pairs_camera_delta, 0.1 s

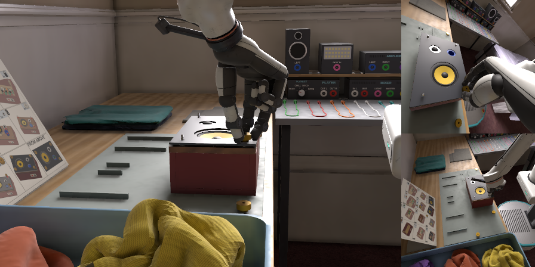R 84 -5 943, 2 97 23, 69 -18 70, 14, tips 20 49 176, 34 84 178, 8 84 177, -15 61 80, -31 59 72. Base. Camera 347, -2 -97 -23

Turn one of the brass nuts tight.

position x=+1 y=+1 z=+0 rotation rx=-0.5 ry=+11.2 rz=+2.7 grip=-14 thumb thumb_x=+6 thumb_y=+26 thumb_z=-9 index index_x=-3 index_y=-13 index_z=-4 middle middle_x=+0 middle_y=-11 middle_z=-4 ring ring_x=+0 ring_y=+0 ring_z=+0 little little_x=+1 little_y=+0 little_z=+0 | base forward=+0 left=+0 turn_left=+0.0
